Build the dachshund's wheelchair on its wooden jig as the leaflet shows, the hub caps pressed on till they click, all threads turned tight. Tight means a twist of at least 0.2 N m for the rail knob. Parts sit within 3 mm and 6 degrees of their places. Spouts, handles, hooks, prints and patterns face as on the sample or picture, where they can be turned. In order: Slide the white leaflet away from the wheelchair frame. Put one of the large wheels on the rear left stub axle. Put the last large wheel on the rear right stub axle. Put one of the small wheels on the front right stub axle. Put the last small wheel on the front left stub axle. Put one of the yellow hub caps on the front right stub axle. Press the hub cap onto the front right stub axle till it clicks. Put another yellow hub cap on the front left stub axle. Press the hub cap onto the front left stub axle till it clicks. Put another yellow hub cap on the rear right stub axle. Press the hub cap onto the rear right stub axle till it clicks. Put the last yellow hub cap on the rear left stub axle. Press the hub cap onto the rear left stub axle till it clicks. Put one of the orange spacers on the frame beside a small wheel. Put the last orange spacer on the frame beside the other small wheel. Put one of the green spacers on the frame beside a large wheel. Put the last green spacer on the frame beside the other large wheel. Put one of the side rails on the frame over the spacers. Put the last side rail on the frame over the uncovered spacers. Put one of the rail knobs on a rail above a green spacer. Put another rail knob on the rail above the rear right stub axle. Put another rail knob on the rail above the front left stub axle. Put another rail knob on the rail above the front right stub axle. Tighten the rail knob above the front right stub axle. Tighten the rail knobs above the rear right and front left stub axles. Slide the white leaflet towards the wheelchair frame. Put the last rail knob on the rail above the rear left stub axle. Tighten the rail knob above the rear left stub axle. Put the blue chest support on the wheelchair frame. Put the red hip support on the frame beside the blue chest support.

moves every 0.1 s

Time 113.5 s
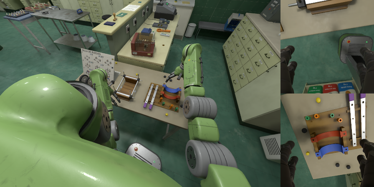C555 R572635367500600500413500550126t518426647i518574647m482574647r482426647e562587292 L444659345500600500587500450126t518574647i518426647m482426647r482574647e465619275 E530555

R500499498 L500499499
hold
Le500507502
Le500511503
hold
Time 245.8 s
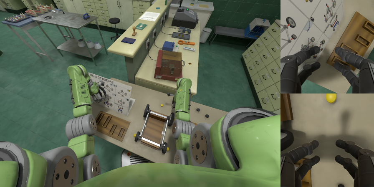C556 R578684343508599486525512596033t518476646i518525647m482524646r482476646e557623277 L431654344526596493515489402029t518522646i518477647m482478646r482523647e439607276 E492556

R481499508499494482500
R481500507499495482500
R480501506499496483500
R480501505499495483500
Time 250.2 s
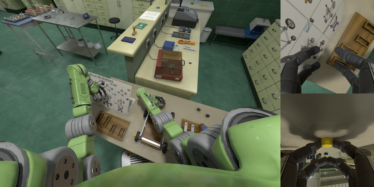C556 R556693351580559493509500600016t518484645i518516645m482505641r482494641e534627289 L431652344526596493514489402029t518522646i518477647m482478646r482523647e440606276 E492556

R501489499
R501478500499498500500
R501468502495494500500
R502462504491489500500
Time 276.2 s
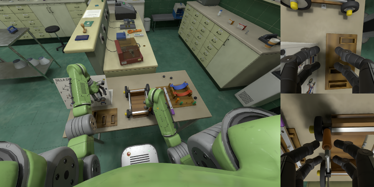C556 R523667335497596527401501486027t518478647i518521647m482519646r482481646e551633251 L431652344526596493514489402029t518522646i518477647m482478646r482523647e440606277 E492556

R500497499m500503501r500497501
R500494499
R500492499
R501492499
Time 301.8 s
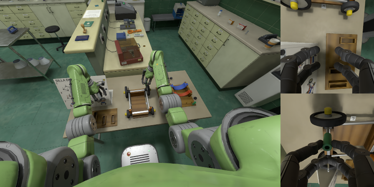C556 R512653382473596499515504401012t519487647i518515646m482506642r482495642e542609307 L431653344526596493514489402029t518522646i518477647m482478646r482523647e440607276 E492556

R500504499
R501503498
R501501498
hold
hold
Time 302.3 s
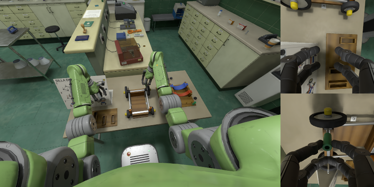C556 R512654382473596499515504401012t519487647i518515646m482506642r482495642e542610307 L431653344526596493514489402029t518522646i518477647m482478646r482523647e440607276 E492556

R500509499
R500519499
R500524499
R501524499
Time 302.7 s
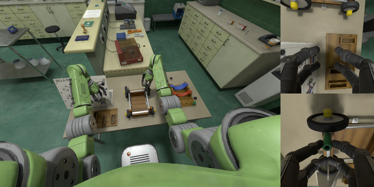C556 R512662382473596499515503401012t519487647i518515646m482506642r482495642e542613307 L431653344526596493514489402029t518522646i518477647m482478646r482523647e440607276 E492556

R501519499
R501512499t500515493i501479490m500487493r500513493
R500506499t500505498i500492497m500495498r500505498
Rt500499500i500501500m500501500r500499500
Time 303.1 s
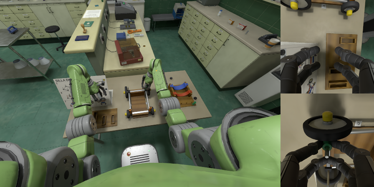C556 R512668382473596499515503401013t519487647i518515646m482506642r482495643e542615306 L431653344526596493514489402029t518522646i518477647m482478646r482523647e440607276 E492556

Rt500499500i500501500m500501500r500499500
Rt500499500i500501500m500502500r500499500
Rt500498500i500502500m500502500r500498500
Rt500494500i500505500m500506501r500493501
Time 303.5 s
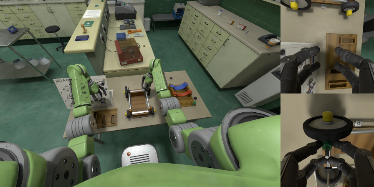C556 R512668382473596499515504401017t519484647i518517646m482508643r482493643e542615306 L431653344526596493514489402029t518522646i518477647m482478646r482523647e440607276 E492556

Rt500494499i500506500m500509502r500490502
Rt500496500m500510503r500490503
Ri500501500m500508502r500492502
R501498498
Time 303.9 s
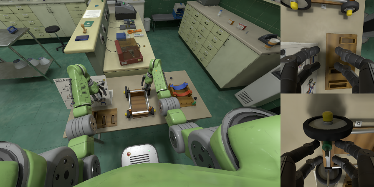C556 R512668382473596499515504401028t519478647i518523646m482518646r482482646e542615306 L431653344526596493514489402029t518522646i518477647m482478646r482523647e440607276 E492556

R501496499m500503501r500497501
R500493499
R500492499i500499501
R500493498r500499500
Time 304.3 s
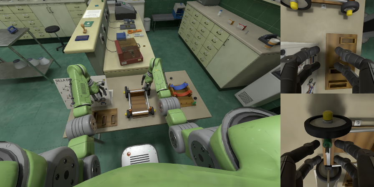C556 R512666382473596500515504401028t519478647i518522646m482521646r482479647e542615306 L431653344526596493514489402029t518522646i518477647m482478646r482523647e440607276 E492556

R501495499
hold
hold
hold
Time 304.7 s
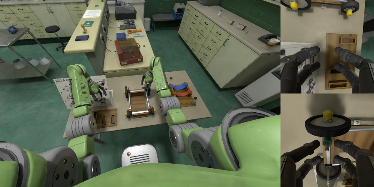C556 R512665382473596499515504401027t519478647i518521647m482521646r482478647e542614306 L431653344526596493514489402029t518522646i518477647m482478646r482523647e440607276 E492556

R508492497500501500500t500499500i500501500m500501500r500499500
R519484496500503499500
R533481493499508499500
R543482491497513498500m500501500
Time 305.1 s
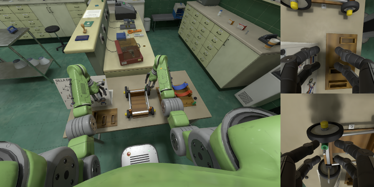C556 R523658380474597501506503400029t519477647i518522647m482522647r482478647e545614304 L432653343526596493514489402029t518522646i518477647m482478646r482523647e440607276 E492556

R549488489497516497500
R551494489497517497500
R551499488496518497500
R551504488496518497500
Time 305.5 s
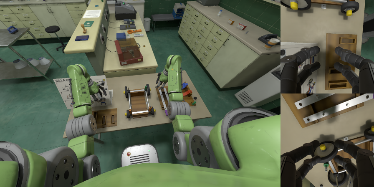C556 R545656376478598503480498402029t519477647i518522647m482522647r482478647e553615300 L431653344526596493514489402029t518522646i518477647m482478646r482523647e440607276 E492556

R550507488497517497500
R550509488497518496500
R549511487497518496500
R549513487497518496500e514503495
